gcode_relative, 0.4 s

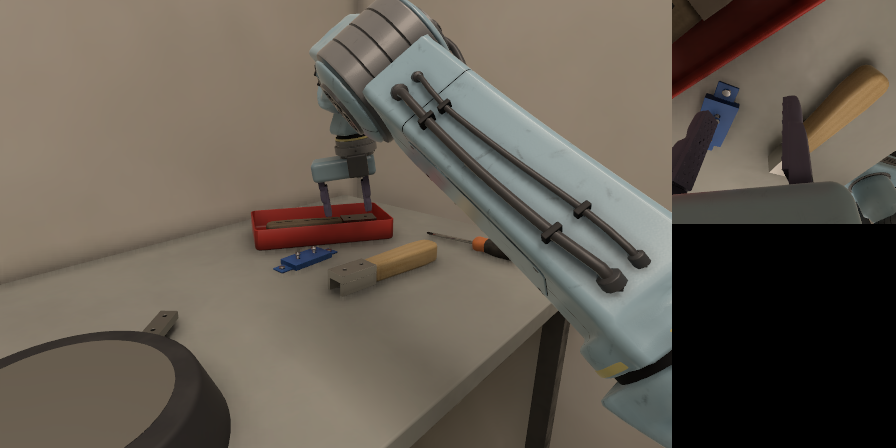R 643 -290 85, -8 -13 -99, -73 -67 15, 58. Camera 140 272 293, 68 -67 -31, -70 -71 -1

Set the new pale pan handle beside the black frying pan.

G91 G1 X-17.9 Y21.2 Z2.6 A13.5 B-6.7 C33.8 S57.6
